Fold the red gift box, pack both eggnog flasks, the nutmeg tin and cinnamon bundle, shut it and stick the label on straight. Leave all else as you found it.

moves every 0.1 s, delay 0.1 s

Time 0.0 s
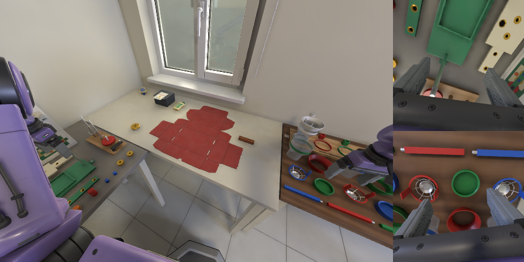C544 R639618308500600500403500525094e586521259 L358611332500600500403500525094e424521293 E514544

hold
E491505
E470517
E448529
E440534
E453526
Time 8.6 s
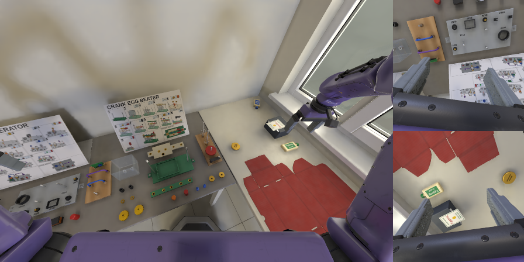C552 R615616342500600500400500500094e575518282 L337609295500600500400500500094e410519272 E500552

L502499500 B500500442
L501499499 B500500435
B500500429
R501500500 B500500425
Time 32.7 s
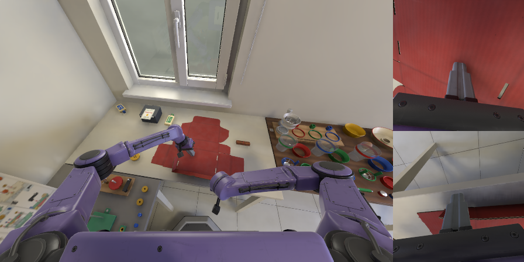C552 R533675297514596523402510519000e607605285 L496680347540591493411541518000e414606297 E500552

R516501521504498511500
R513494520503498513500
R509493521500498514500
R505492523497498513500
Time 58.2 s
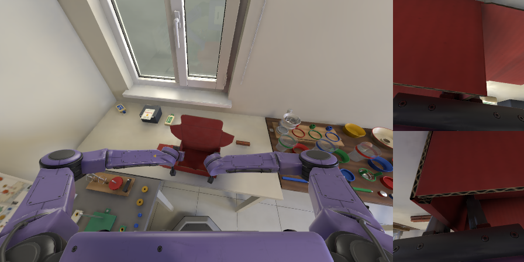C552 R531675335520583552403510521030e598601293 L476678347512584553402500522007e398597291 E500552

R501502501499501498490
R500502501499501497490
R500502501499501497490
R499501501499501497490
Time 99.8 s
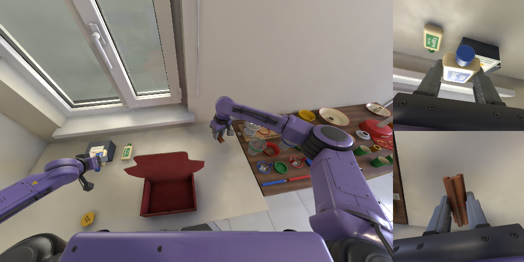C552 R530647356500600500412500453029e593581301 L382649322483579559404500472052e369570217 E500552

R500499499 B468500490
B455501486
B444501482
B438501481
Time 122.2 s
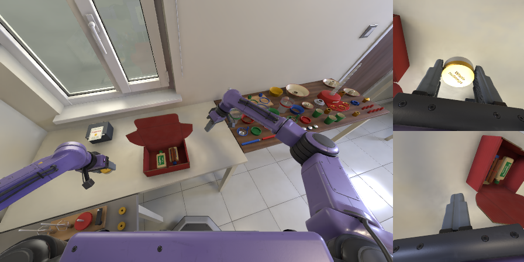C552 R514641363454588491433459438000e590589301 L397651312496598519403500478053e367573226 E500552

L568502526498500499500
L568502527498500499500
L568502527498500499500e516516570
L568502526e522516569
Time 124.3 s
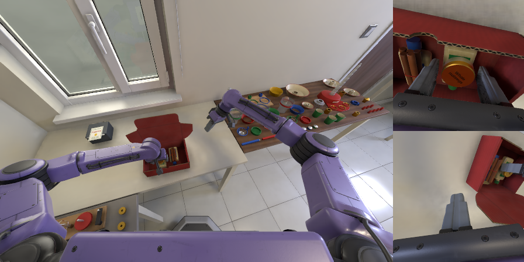C552 R514641363454588491433459438000e590589301 L449673333495597522402500478066e384592280 E500552

L499496501499500500500
L498479504496499499500
L495459508492499498500
L491443509489500496500e493475499
L486438507488501495500e489475493
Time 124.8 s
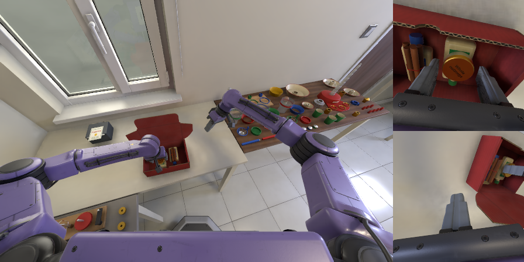C552 R514641363454588491433459438000e590589301 L449668334496598519403500477066e384589280 E500552

L476441502491501492500e482478480
L465446497495501490500e475480466
L457451492498500488500
L452454490500500488460
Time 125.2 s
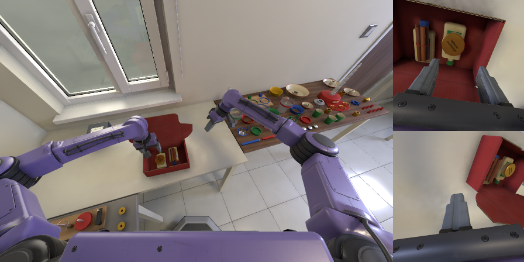C552 R514641363454588491433459438000e590589301 L442649335503600509403505478066e378582275 E500552

L451456489500500488460
L451456489500501487460
L451457489500501487467
L451456490501501487500
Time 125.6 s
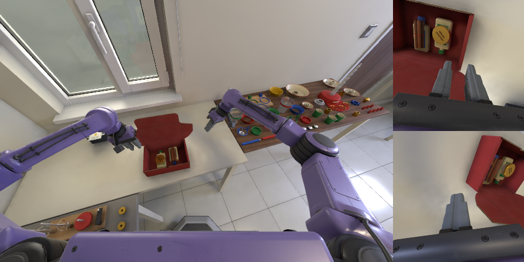C552 R514641363454588491433459438000e591589301 L427634332517598509404519478025e370576258 E500552

L449457491501500487500
L449459496501500487500
L449469509501500487500
L453480522501501487500
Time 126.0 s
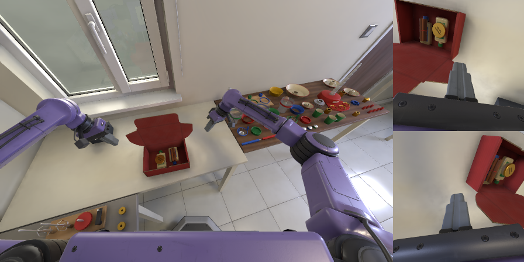C552 R514641363454588491433459438000e591589301 L410620329531594510408533479000e367573244 E500552

L467491523
L482497515500500495500
hold
hold
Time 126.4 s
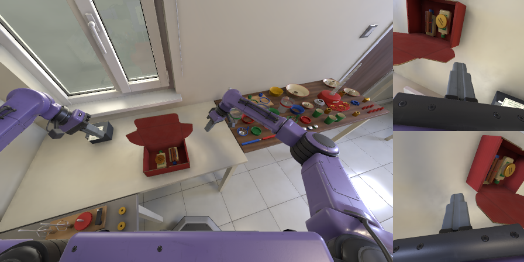C552 R515641363454588491433459438000e591589301 L398615335542590510412544480000e367573246 E500552

hold
hold
L514491511499501497500
L529481522498502494500
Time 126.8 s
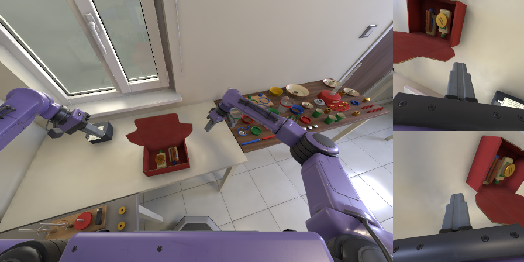C552 R514641363454588491433459438000e590589301 L398615335543590510412544480000e367573247 E500552

L542472530497503491500
L548469533497503490500e512498546
L550471532497503490500e515499545
L551475530498503491500e517500543
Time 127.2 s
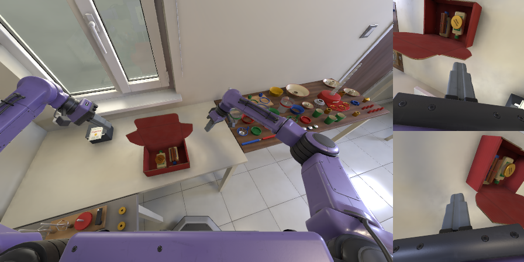C552 R514641363454588491433459438000e591589301 L408608343550586507416550481000e370572257 E500552

L554485526498502493500
L557494522
L559503518
L557508514500500499500
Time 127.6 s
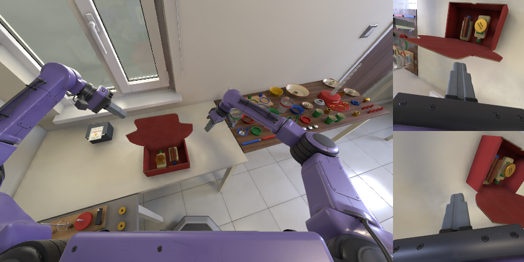C552 R515641363454588491433459438000e591589301 L426602352557582503420557481000e375572270 E500552

L550509511
L541509507e511505517
L528507499
L517507490
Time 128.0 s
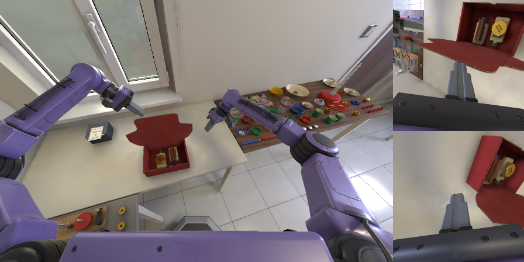C552 R514641363454588491433459438000e590589301 L443605356558582502420557481000e380572278 E500552

L510506481
L507505475
L506504473
L506506474
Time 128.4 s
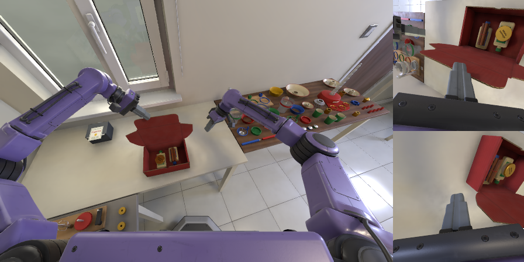C552 R514641363454588491433459438000e590589301 L448607352558582503420557481000e379573276 E500552

L506509474
L505512474
L505518477
L504524482
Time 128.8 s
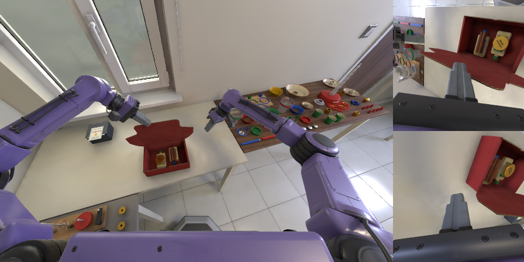C552 R514641363454588491433459438000e590589301 L450608344558581504420558481000e375574270 E500552

L502532488
L501540493
L500546496e498514494
L500542495
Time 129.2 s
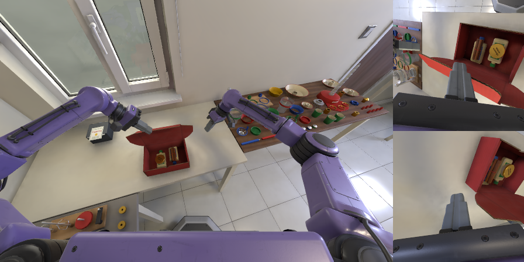C552 R514641363454588491433459438000e590589302 L450615339558581503421558482000e373575267 E500552

L500537495
L500530498
L499521501
L498511503
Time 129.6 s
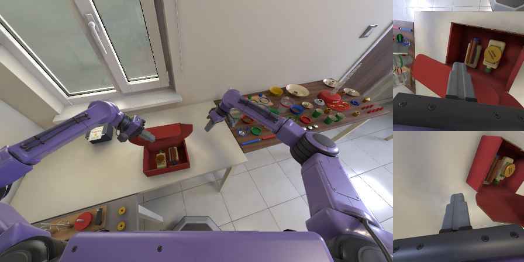C552 R514641363454588491433459438000e590589302 L451627337558581503420558482000e373579265 E500552

L498492500
L496474498
L486456499
L474450502501501500500
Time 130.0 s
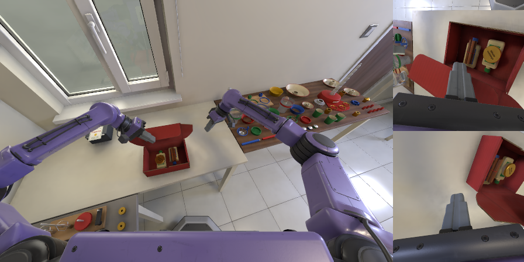C552 R514641363454588491433459438000e590589301 L451627336558581503420557481000e373578265 E500552

L456461504504504502500
L442479504507508504500
L433494502509510505500
L430501502510512506500
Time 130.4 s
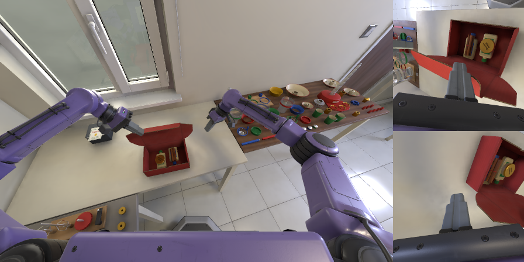C552 R514641363454588491433459438000e590589301 L439614337557582504419557486000e371574260 E500552

L432507504510512506500
R498499501 L436515508511513507500
R488497510 L449530516511513507500
R475494520 L462544524511513507500
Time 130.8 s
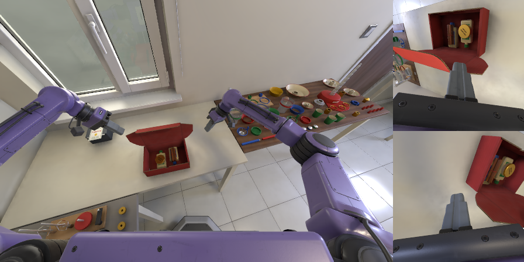C552 R514641363454588491433459438000e590589301 L417615339552585506415552504000e369574254 E500552

R465488526 L473555530511512507500
R462485526 L478557532511511507500e508516521
R471487518 L485543523508508505500e506515515
hold
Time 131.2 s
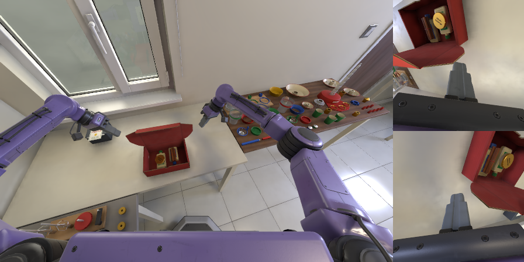C552 R505638370454588490433459438000e578586306 L406630347547588510413544522000e370576258 E500552

hold
L502501501501500501500
hold
hold
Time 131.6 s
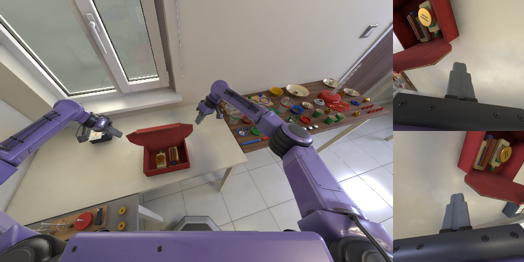C552 R501636372454588491433459438000e572585307 L404636350545588511413541527000e371579261 E500552

hold
hold
R500500500
R500500500
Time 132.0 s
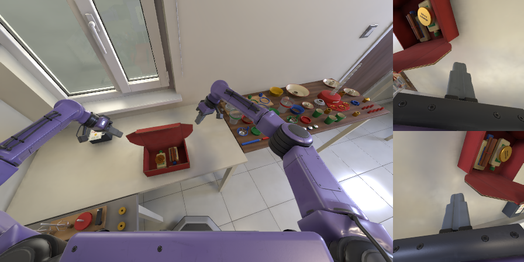C552 R501636372454588491433459438000e573585307 L404636350545588512413541527000e371579261 E500552

L500500500
hold
hold
R493500497 L507500500
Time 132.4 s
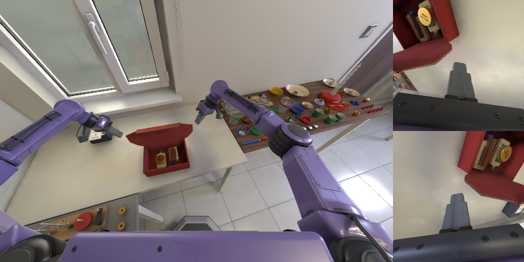C552 R501636372454588491433459438000e572585307 L404636350545589512413541527000e371579261 E500552

R488500493 L514499499
R486500486e504502499 L519499493
R490500479e514504497 L518500486
R497501474e522505496 L515501479
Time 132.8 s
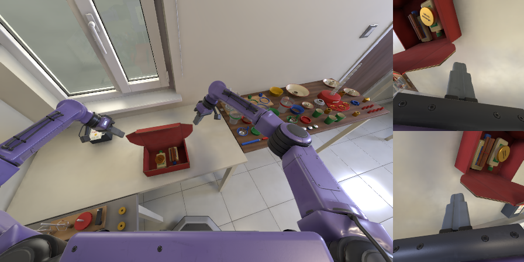C552 R498636370454588491433459438000e572585307 L407636350545589511413541527000e371579261 E500552

R501501472500500500500e526504494 L512502474
R503503469e527504493 L512503471
R499504466e526503492 L516504469
R492504465e519503494 L522504472
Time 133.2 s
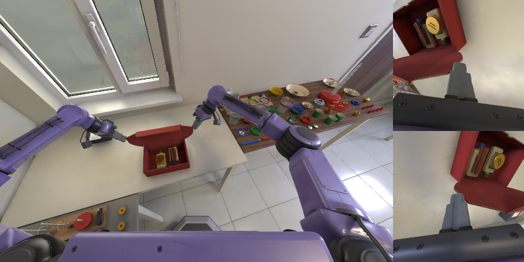C552 R498637362455589492433460438000e580586305 L411637343545589512413540527000e369578255 E500552

R485503466499501500500e511503496 L528503476500499499500
R477501470499508500500 L534501484500493499500
R472500477499515500500 L536500491500485499500
R470499484500521501500 L535499498500479499500
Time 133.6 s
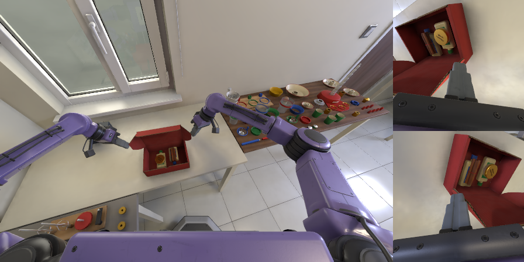C552 R494638352455589492431460439000e585587304 L418638335544589513412540525000e368577249 E500552

R472499489500523501500 L531498502500476500500
R479499493500524501500e497494502 L522498503500477500500
R489499498500523501500e500495501 L511498503500478499500
R506498509500520500500e507497498 L490498506500480499500
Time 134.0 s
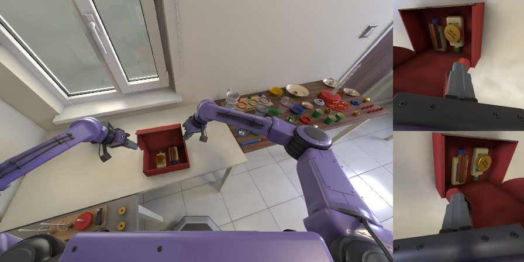C552 R486638347454589504419460458000e584585304 L429638334540589523408540503000e368576248 E500552

R520496521500517500500 L473496511500482499500
R521489538500513500500 L465489526500487500500
R513483548500510500500 L469483537500490500500
R504484540 L480485534
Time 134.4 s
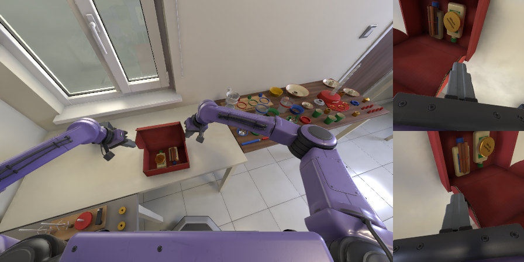C552 R489636352456589513412460476000e586583304 L423636337535589531410541484000e367576246 E500552

L490491521
R500496508
hold
L500498499
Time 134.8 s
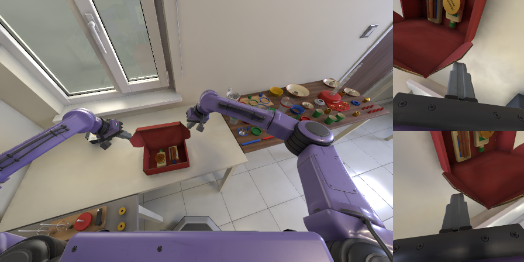C552 R490633361457589515411460480000e583580305 L418633345533589532411541480000e368576250 E500552

hold
hold
hold
R501501500
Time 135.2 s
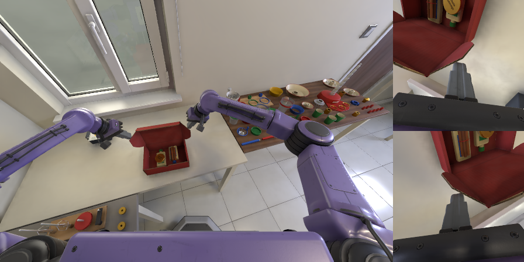C552 R490632362457589515411460480000e583580305 L418632346533589532411541480000e368576250 E500552

hold
hold
hold
hold
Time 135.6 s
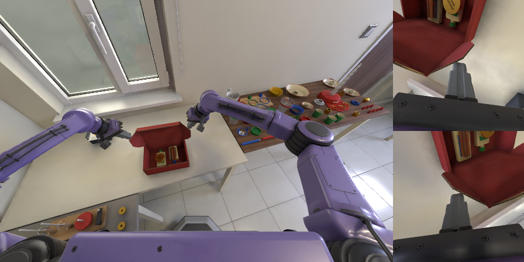C552 R490633362457589515411460480000e583581305 L418632346533589532411541480000e368576250 E500552

R489499502e489503503 L510500508
R478499504500501500500e479503505 L519500515500501500500
R471500503 L526500517
R473500500 L525500513
R482501495 L519501504
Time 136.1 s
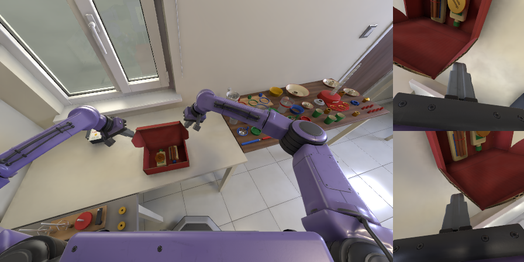C552 R487632363457589515411460480000e578581307 L421632348533589532411541480000e369577256 E500552

R491501489 L512501494
R500504478500500501500 L509504481
R503508467e521503495 L510508469
R505514459e526505493 L511514461
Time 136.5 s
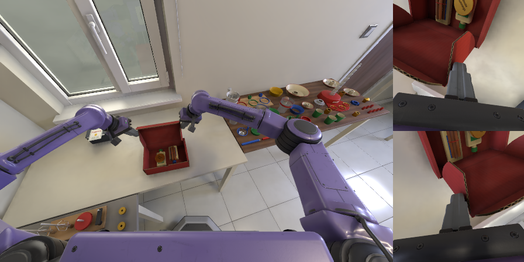C552 R482632361457589516410460481000e576580307 L426632349533589532411540480000e370577256 E500552

R505520456e523508493 L512520458
R505526458e519512493 L512526460
R504531461 L512531463
R503536466 L511536468
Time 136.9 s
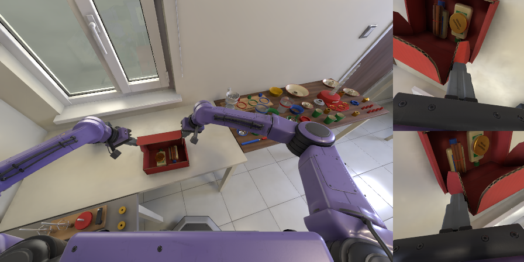C552 R484635351457588517410460481000e584582306 L428635338532588534411540480000e367576248 E500552

R502540470 L510540472
R501543475e506519494 L509542477
R500542478e504522494 L508541480
R500531485e501517496 L506530486
